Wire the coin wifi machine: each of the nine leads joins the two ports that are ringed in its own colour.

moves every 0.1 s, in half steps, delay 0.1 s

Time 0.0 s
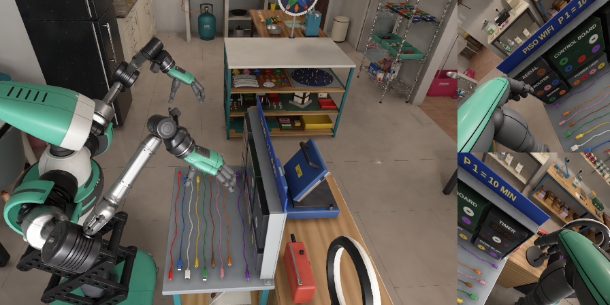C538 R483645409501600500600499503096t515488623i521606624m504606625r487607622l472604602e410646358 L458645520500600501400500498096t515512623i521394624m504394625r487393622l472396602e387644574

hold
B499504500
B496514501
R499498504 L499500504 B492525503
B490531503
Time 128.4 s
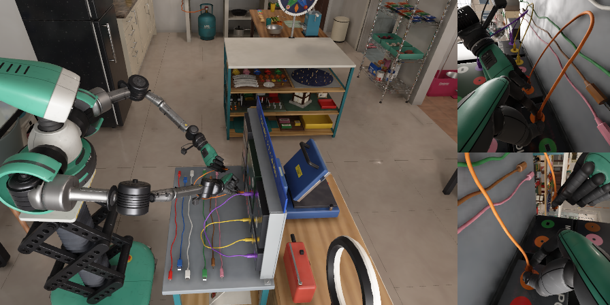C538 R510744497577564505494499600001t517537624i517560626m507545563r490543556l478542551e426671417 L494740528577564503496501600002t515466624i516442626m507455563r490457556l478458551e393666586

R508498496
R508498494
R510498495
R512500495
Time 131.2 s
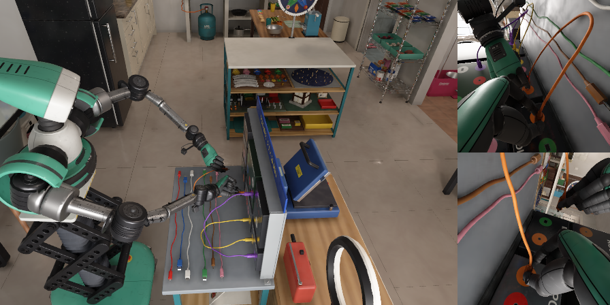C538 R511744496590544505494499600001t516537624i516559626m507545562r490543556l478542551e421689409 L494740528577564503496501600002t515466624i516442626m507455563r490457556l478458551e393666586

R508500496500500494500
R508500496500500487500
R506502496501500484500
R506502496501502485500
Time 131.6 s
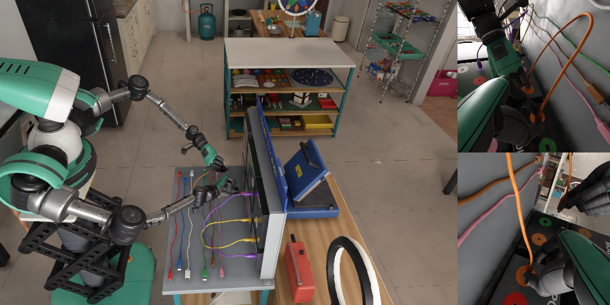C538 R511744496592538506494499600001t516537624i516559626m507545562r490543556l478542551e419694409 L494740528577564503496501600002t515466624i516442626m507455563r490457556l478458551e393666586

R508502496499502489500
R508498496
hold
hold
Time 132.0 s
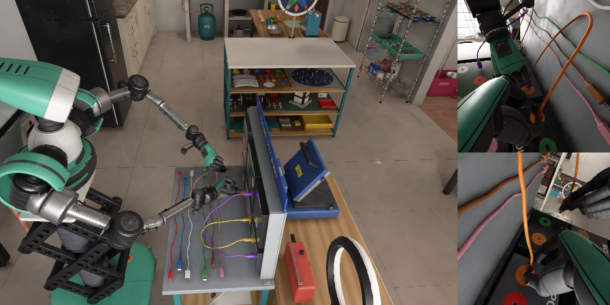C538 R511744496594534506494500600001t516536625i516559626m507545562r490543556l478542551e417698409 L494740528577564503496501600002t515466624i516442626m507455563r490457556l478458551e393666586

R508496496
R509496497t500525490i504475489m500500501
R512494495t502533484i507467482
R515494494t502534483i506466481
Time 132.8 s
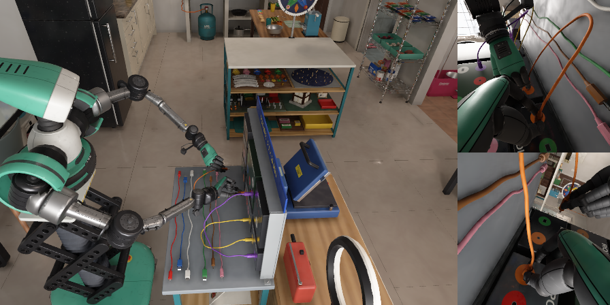C538 R511744496594535506494500600000t516537624i516559625m507545563r490543556l478542551e417698409 L493740528577564503496501600002t515466624i516442626m507455563r490457556l478458551e393666586

hold
R521496492t503535482i507465480
R526496492i507464480
R528496490t504536480i507465480
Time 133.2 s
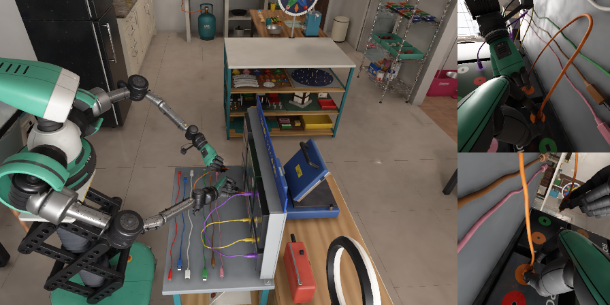C538 R512744496594535506493499600000t516537624i516559625m507545562r490543556l478542551e417697409 L493740528577564503496501600002t515466624i516442626m507455563r490457556l478458551e393666586

R531498489
R519504494t505527485i506474484
R509506490t504521489i504478488m500500501
Rt501498503i500501502m499498512r500498510l501497509
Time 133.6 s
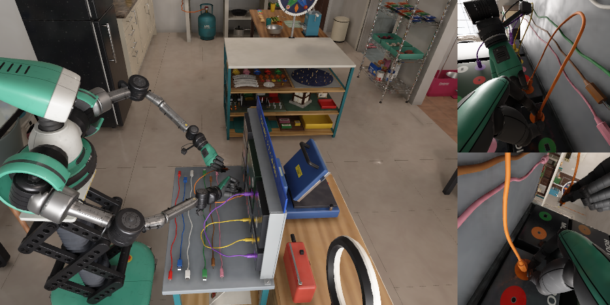C538 R515743496594534506494499600000t514545622i517553623m507545562r490543556l478542551e417697411 L494740528577564503496501600002t515466624i516442626m507455563r490457556l478458551e394666586

hold
Rt501490502i499507501m500499506r500499505l500499504
R504500499499500502500t501487500i498512500m500500502r500500502l500500502
R499496504501500504500i498513500m500500501r500500501
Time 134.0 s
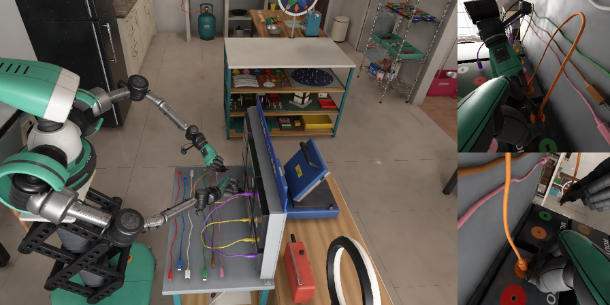C538 R515743495594534506494499600000t515536625i516558625m506543573r490541564l478539558e417697410 L493740528577564503496501600002t515466624i516442626m507455563r490457556l478458551e394666586

R488492505500500513500i498511500
R479494501500500521500i500503500
R476496496500500527500i500498500
R473500498499502529500
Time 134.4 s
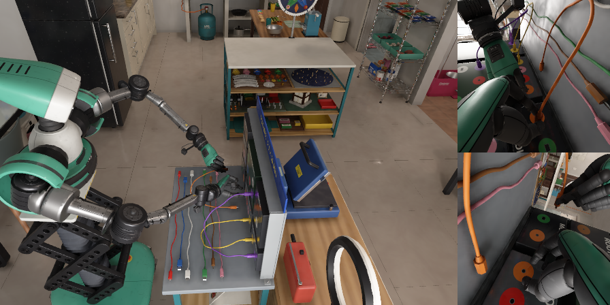C538 R511743496588546506494499600011t515529624i515567625m506543574r490541566l479539560e422686408 L494740528577564503496501600002t515466624i516442626m507455563r490457556l478458551e394666586

R482500498498502525500
R490502499498502518500
R494502498499500510500i500499500
hold
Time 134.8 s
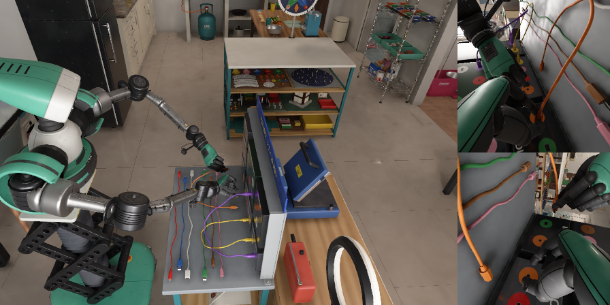C538 R508743495582558504495499600010t515529624i515565625m506543574r490541566l479539560e425676410 L494740528577564503496501600002t515466624i516442626m507455563r490457556l478458551e394666586

hold
hold
hold
R495502496499500502500 L501488498499500504500t502491498
R489506490 L501476498499500510500
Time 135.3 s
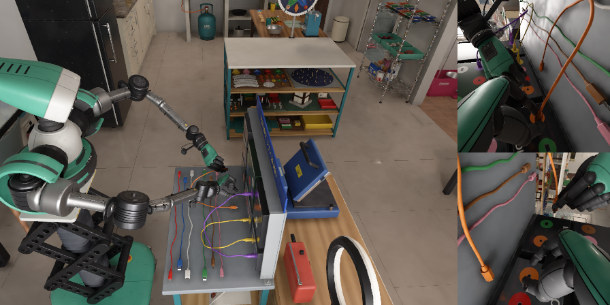C538 R508744495581558505495499600010t515529624i515565625m506543574r490541566l479539560e425675410 L494740528577564503496501600002t515466624i516442626m507455563r490457556l478458551e394665586

R481512481499500504500 L503458499499500516500
R475518475500500506500 L503444499500500521500i501508497m500500501l501501500
R473520474499500508500 L504436499500500525500t500491497i501509497
R473520474499500508500 L504440501500500525500t500489497i501510497
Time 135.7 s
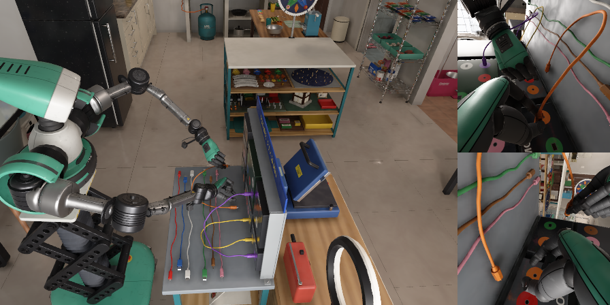C538 R504747491579561504495499600010t515529624i515565625m506543574r490541566l479539560e425675404 L494731527568573502496501600002t516466625i516442626m507455563r490457556l478458551e398650581

R479516481 L504452501500500519500t501488496i502512496
R485510487499500504500 L502468501499500515500t501490497i502511497m500500499l500499500e504474487
R491506495 L499484502t500493498i501509498
Lm500501500
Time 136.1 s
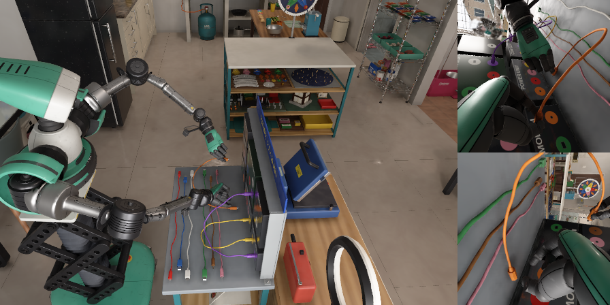C538 R500750487577564504495500600010t515529624i515565625m506543574r490541566l479539560e424675401 L494723528558581502496501600002t516465624i516441626m507455563r490457556l478458551e399642578

Li501509497l501501501
R500498500 Lm500500501r500500501
L501500498
hold
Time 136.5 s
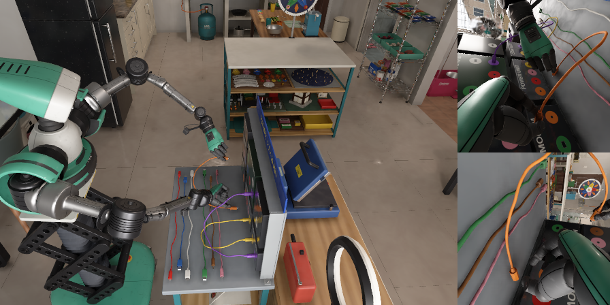C538 R500750487577564504495500600010t515529624i515565625m506543574r490541566l479539560e424675401 L494723528558582502496501600002t516466625i516442626m507455563r490457557l479459552e399642578

R507502498502502501500
R523512495502506501500
R529522495500508500500
R520528496500506500500
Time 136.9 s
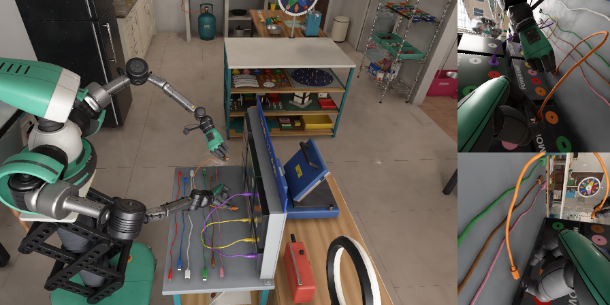C538 R503752486577564502498499600010t515529624i515565625m506543574r490541566l479539560e424678404 L494723528558581502496501600002t516466625i516442626m507455564r490457557l479459552e399642578

R507526498
R501522498
R498514499t499505500i500496500
R498508499
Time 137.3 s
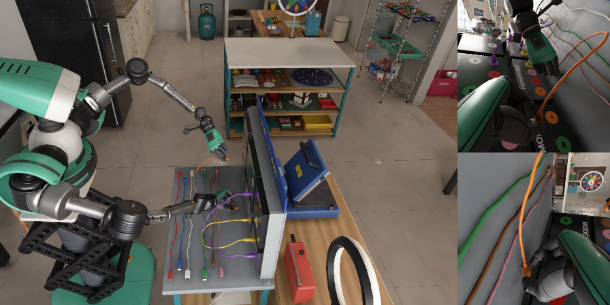C538 R504757486577564501499499600010t515529624i515565625m506543574r490541566l479539560e423682405 L494723528558581502496501600002t516466625i516442626m507455564r490457557l479459552e399642578

R500504500i501496500
Rt500504500i500495500
Rt501504500
R500502500t501500500i500499500
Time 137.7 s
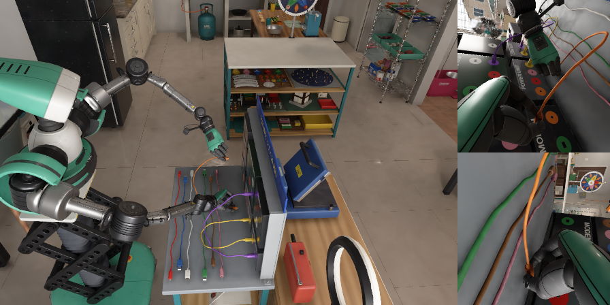C538 R504758486577564501499499600003t514534625i515560626m506543574r490541566l479539560e423683405 L494723528558581502496501600002t516466625i516442626m507455564r490457557l479459552e399642578

Rt501505498i501495498m500500499l500500499
Rt501510496i502490496m500500497r500500497l501500497 Lt499492497m500500501
Rt501513496i502487496
Ri502488496m500500497r500500497l501501497
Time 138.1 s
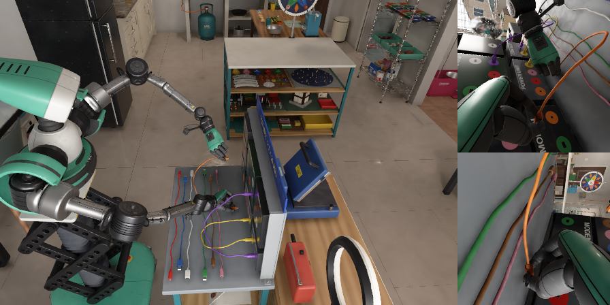C538 R504758486577564501499499600001t515535624i516560625m506543572r490541564l479539558e423683406 L494723528558581502496501600002t515466624i516442626m507455564r490457557l479459552e399643578

Rm500500497r500500497l501501497
R498500499m500500497
R493492502m500500497r500500497l500500498
R484480503501500504500
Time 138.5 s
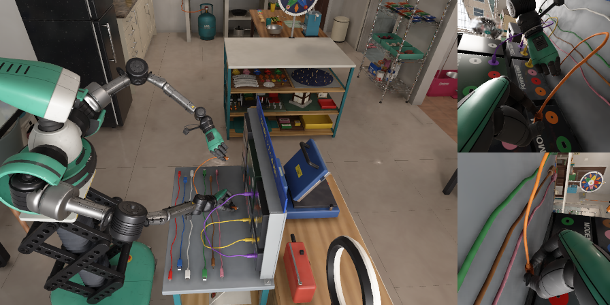C538 R504758486577564501500499600001t515536624i516559625m506543569r490541561l479540555e423682405 L494723528558581502496501600002t515466624i516442626m507455564r490457557l479459552e399643578

R467472510501498509500t501507498i501492497m500500497r500501497l500500498
R449476513501494515500t501504499i501495499m500500497l500501498
R438488516501494517500m500501498l500501499
R439500514501494517500t501506498i501494498r500501500
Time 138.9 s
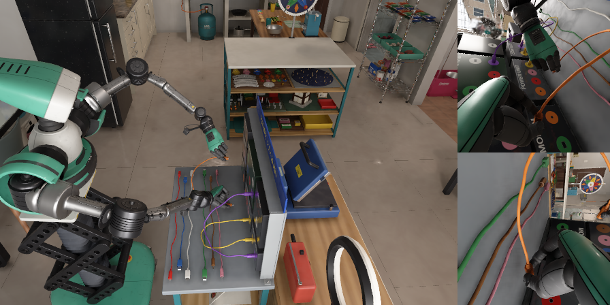C538 R496753488571570503497498600002t515535624i516560626m506544565r490541558l479540552e425673403 L494723528558581502496501600002t515466624i516442626m507455565r490457557l479459552e399642578

R453510510500496513500t501505499i501495498r500501500
R473514506499498508500t500505499
R488514505
R495510503t500504499i500496499
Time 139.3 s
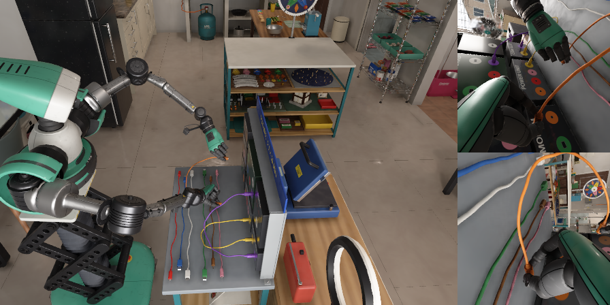C538 R487756490566575505495498600003t515535624i516560625m506545565r490542558l478541552e425672403 L494723528558581502496501600002t515466624i516442626m507455565r490457557l479459552e399642578

Rt500502500i500498500
R500502500t500499500i500501500
Rt500499500i500501500
Rt500498500i500502500
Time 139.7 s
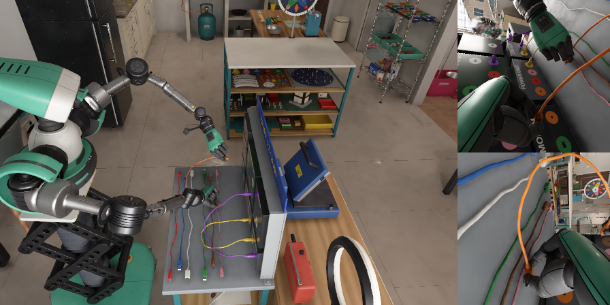C538 R487757491566575505495498600004t514534625i516561626m506545565r490542558l478541552e425673403 L494723528558581502496501600002t515466624i516442626m507455565r490457557l479459552e399642578

Rt501497500i500502500
Ri500503500
Rt500497500i499502500m500500502r500500502l500500502
Rm500499505r500498503
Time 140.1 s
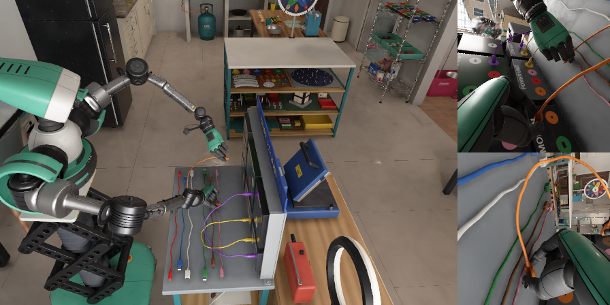C538 R487757491566575505495498600008t515531625i516563626m506545565r490542558l478541552e425673403 L494723528558581502496501600002t515466624i516442626m507455565r490457557l479459552e399642578

Rm500500504r500497504l501497503
Rm500501504r500498504l501498503
Rm500501503r500499503l501499503
Rr500500502l500500502
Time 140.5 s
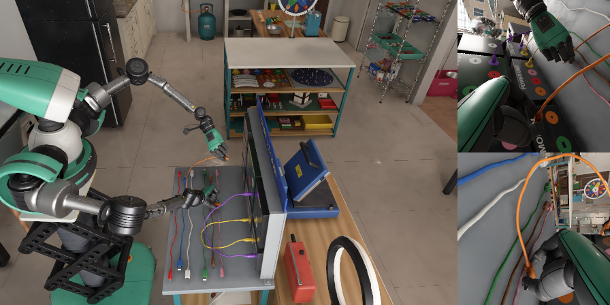C538 R487757491566575505495498600010t515529625i515564626m506545570r490539563l479539556e425673403 L494723528558581502496501600002t515466624i516442626m507455565r490457557l479459552e399642578

R500496500m500500502r500500502l500500502 Lt501492498
R498494499
R488492498501500492500m500500502
R478492497499500483500m500499501r500501501l500500501
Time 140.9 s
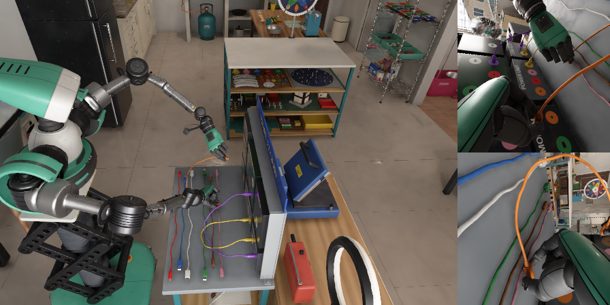C538 R487756491566575505495498600010t515529625i515564626m507545572r490539565l479539558e424674401 L494723528558581502496501600002t515466624i516442626m507455565r490457557l479459552e399642578

R473496498499502479500m500499501e483538467
R475500498499502479500
R483502501501502485500
hold
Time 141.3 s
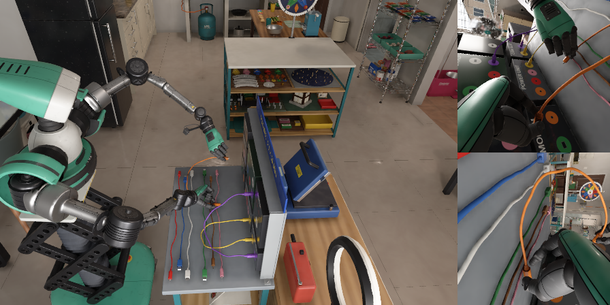C538 R482755490576565504496499600010t515529625i515564626m507544574r490540566l479539559e421681396 L494723528558581502496501600002t515466624i516442626m507455565r490457557l479459552e399643578

hold
R499504502499510497500
R500508506499520496500
R499510508499520496500
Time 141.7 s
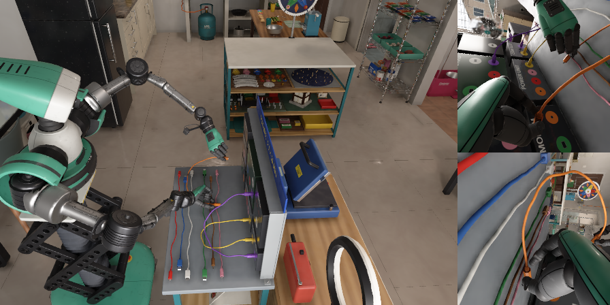C538 R482756490578563500501499600010t515529625i515564626m507544574r490540566l479539559e421684397 L494723528558581502496501600002t515466624i516442626m507455565r490457557l479459552e399642578

R500508506499514497500
R499504502
R500502500501502498500
R498500499
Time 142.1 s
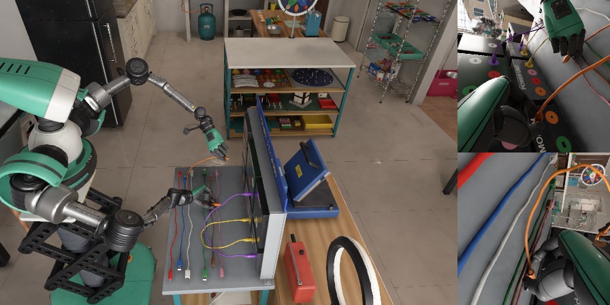C538 R482757491578562493509500600010t515529625i515564626m507544574r490540566l479539559e420686399 L494723528558581502496501600002t515466624i516442626m507455565r490457557l479459552e399642578

Rt500504500i500497500
Rt500506500i500494500
R500502500t500506500
Rt500506500i501494500
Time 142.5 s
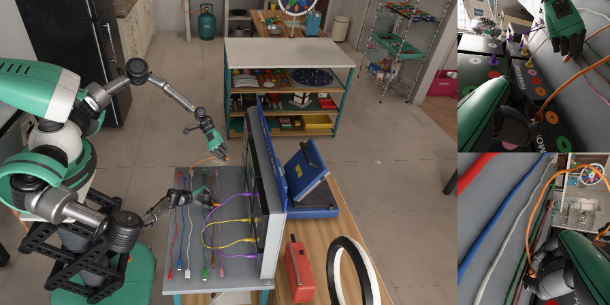C538 R482757491579561493509499600004t515533625i515560626m507544574r490540566l479539559e420687399 L494723528558581502496501600002t515466624i516442626m507455565r490457557l479459552e399642578

Rt500506500i501494500
Rt500505500i501494500
hold
Rt501505498i501493498
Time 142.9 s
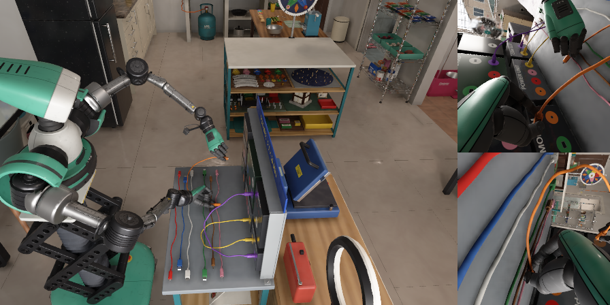C538 R482758491579561493509499600000t515538625i516556627m507544574r490540566l479539559e420687399 L494723528558581502496501600002t515466624i516442626m507455565r490457557l479459552e399642578

Rt501512496i502487496m500500497r500500497l501501498
Rt501509497i502491497
Rm500500497r500500497l501500497
R500500500i501491497m500500497r500500497l500500498 Lt502491498i501507498
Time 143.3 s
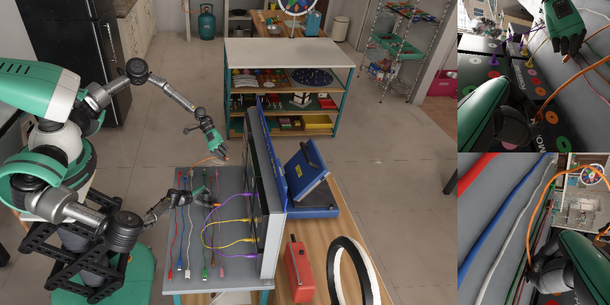C538 R482758491579561493509499600000t515538625i517555626m507544571r490540563l479539557e420687399 L494723528558581502496501600002t515466624i516442626m507455565r490457557l479459552e399642578

Rt501510498i501490497m500500497l500500498
Rt501508498i501491497m500500497r500501497l500501498
hold
Rr499501499l500501499
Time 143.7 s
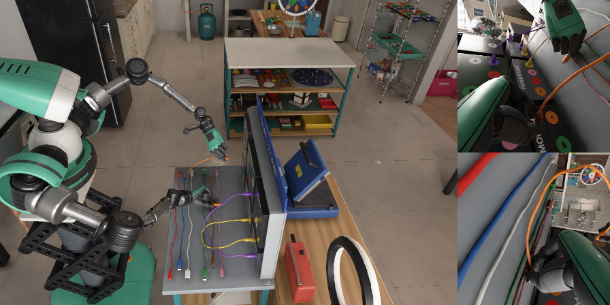C538 R482758491579561493509499600000t515539625i516555626m507544568r491541560l479540555e420687399 L494723528558581502496501600002t516465624i516441626m507455565r490457557l479459552e399642578

hold
hold
Ri501492498
Rt501503498i501496498m500500502r500500502l500500502
Rt501497499i500502499m500500506r500500504l500500503
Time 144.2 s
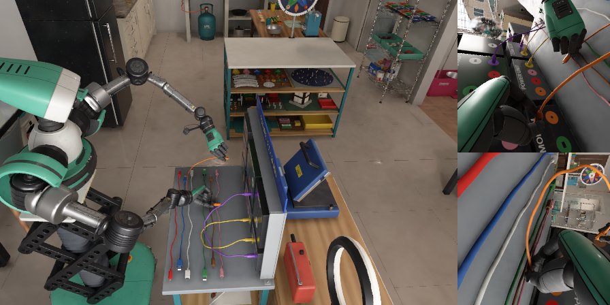C538 R482758491579561493509499600000t515538625i516555626m507544567r490541560l478541554e420687399 L494723528558581502496501600002t516465624i516441626m507455565r490457557l479459552e399642578

Rt500495499i499505499m500500506r500500504l501499505
Rt500497499i499508499m500500505r500501503l501498503
Ri499508498r500500502l500499502
Ri499505499
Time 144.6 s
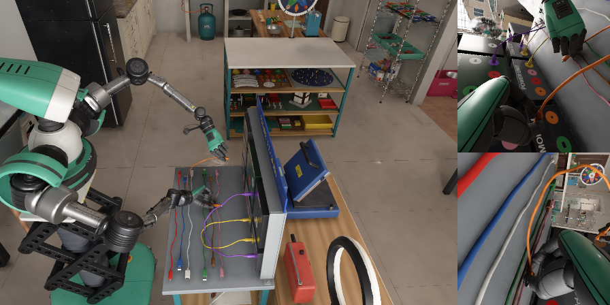C538 R482758491579561493509499600004t515533624i516560625m507543574r490541564l479539559e420687399 L494723528558581502496501600002t516465624i516441626m507455565r490457557l479459552e399642578

Ri500501500r500499501
R500498500i500499501r500499501 Lt500492497i502509497
hold
R502496501
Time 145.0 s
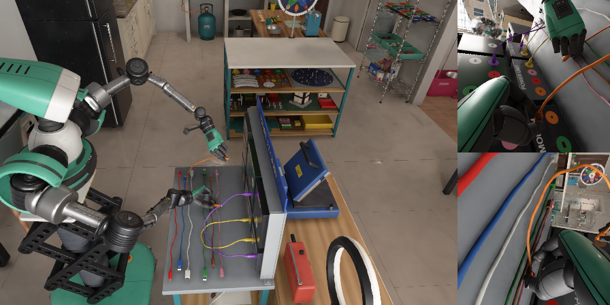C538 R482758491579561493509499600005t515533624i516561626m507544574r490540566l478539559e420687399 L494723528558581502496501600002t516466624i516442626m507455565r490457557l479459552e399642578

hold
Rt500503500i500495500
R500498500t500504500i501495500
Ri501494500
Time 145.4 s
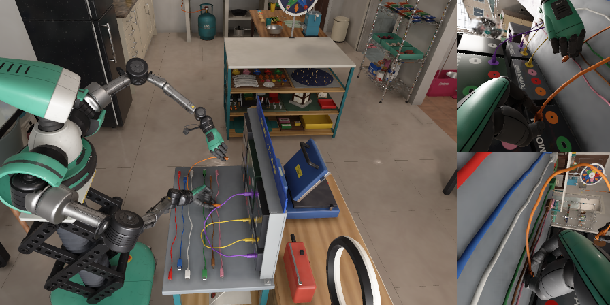C538 R482757491579561493509499600000t515535624i516557626m507544574r490540566l478539559e420686399 L494723528558581502496501600002t515466624i516442626m507455565r490457557l479459552e399642578

Rt500504501i501494500
Rt500502500i500496500
Rt501503499i501495498m500500499
Rt501511497i502488496m500500497r500500497l501500498
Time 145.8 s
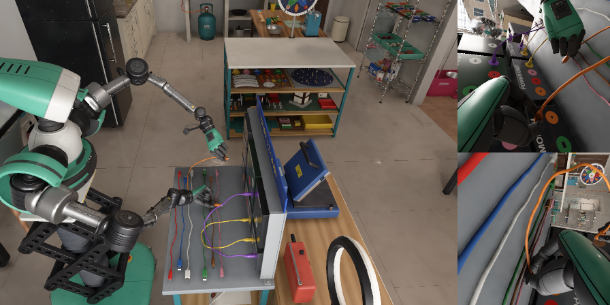C538 R482757491579561493509499600000t515536625i516554626m507544574r490540566l478539559e420686399 L494723528558581502496501600002t515466624i516442626m507455565r490457557l479459552e399642578

Rt501514496i502486495
Rm500500497r500500497l501501497
Rm500500497r500500497
Rm500500497l501501498
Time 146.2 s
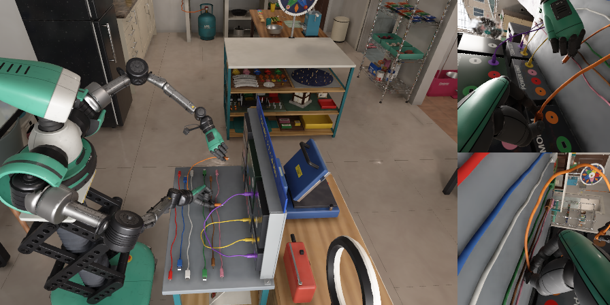C538 R482757491579561493509499600000t515537625i516553626m507544570r490540562l479540556e420686399 L494723528558581502496501600002t515466624i516442626m507455565r490457557l479459552e399642578

Ri502486495m500500497r500500497l500500498
Rt501514496m500500497l500500498
Rt501514495m500500497r500501497l500500498
Rm500500497r500501497l500501498
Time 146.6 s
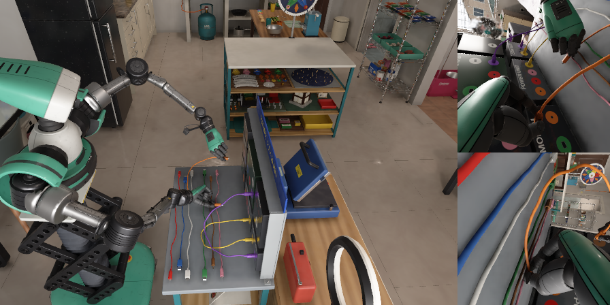C538 R482757491579561493509499600000t515537625i516553626m507544567r490540559l479540554e420686399 L494723528558581502496501600002t515466624i516442626m507455565r490457557l479459552e399642578

hold
Ri503485495m500501498r500501498l500501498
R502492501t502517494i503482493m500501498 L498504499501500498500
R510476501499496502500t502518494r500501499 L498518499502500494500
